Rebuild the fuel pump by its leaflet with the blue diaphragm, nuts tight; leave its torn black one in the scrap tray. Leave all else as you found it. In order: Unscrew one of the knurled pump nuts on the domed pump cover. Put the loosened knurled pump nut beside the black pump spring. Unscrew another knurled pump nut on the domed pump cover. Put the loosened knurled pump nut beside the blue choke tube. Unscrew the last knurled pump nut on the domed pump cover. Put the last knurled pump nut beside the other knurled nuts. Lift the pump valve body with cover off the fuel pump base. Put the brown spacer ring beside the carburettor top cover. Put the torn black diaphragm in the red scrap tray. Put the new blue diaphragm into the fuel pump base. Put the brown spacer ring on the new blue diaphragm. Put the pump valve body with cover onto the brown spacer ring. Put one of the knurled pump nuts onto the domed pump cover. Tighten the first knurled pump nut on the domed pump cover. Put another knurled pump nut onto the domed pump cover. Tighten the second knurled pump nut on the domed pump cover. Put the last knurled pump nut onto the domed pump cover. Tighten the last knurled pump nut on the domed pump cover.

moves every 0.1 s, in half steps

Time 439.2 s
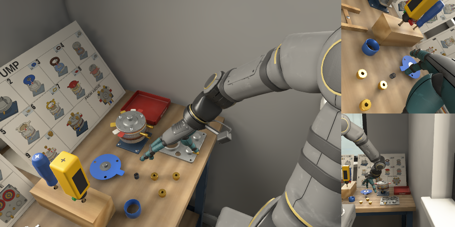C544 R500635354500600497400500492081t501484599i522621581m504598604e551538306

R495494554488570499500
R495494554488570499500
R494494552488570499500
R494494552489570501500
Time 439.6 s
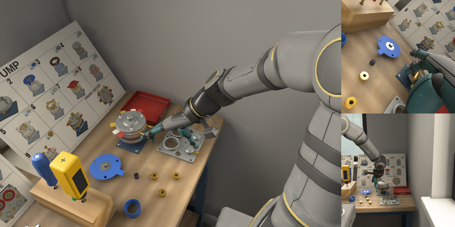C544 R499634362498599490405501530081t501484599i522621581m504598604e549538306

R493494550491568500500
R493494550492570502500
R492494548492570502500
R491496546493570503500
